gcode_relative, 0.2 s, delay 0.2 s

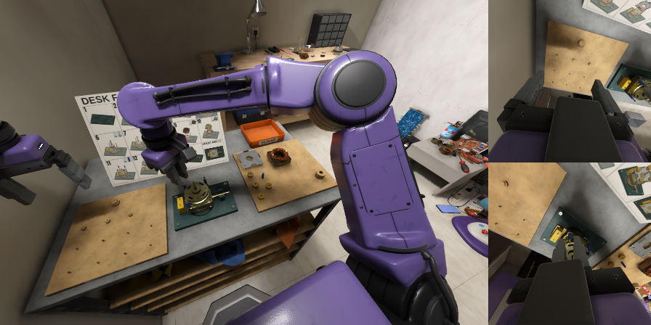R 460 24 121, -1 -1 -100, 68 -73 0, 18. L 478 270 177, 0 0 -100, 0 -100 0, 94. Base. Head -23 46. Camera 124 -30 477, 64 -27 -72, -39 -92 0

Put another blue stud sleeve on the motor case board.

G4 P0
